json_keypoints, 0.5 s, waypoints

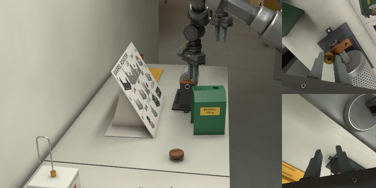R 443 -270 242, 0 0 -100, -88 48 0, 31. L 475 92 155, 1 0 -100, 80 -60 0, 22. Base. Camera 5 1678 754, 38 -84 -38, -91 -41 -3
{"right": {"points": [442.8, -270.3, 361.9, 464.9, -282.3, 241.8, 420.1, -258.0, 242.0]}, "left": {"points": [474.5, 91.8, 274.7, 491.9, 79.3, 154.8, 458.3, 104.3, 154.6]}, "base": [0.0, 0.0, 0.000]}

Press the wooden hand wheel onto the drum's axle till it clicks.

{"right": {"points": [442.7, -269.6, 361.7, 464.9, -281.6, 241.6, 420.1, -257.2, 241.8]}, "left": {"points": [472.7, 94.2, 281.8, 495.9, 76.8, 162.0, 450.7, 111.3, 161.7]}, "base": [-0.5, 0.0, 0.000]}
